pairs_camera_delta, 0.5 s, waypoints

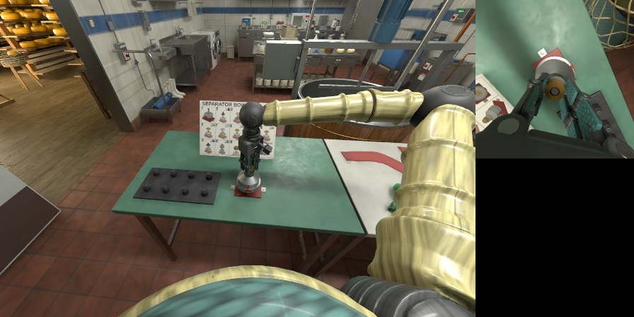R 49 31 707, 0 74 68, -82 39 -42, 32. Head -16 42. Camera 654, 0 -74 -68

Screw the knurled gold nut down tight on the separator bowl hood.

position x=-2 y=+1 z=-1 rotation rx=+0.1 ry=+44.2 rz=+40.6 grip=-10
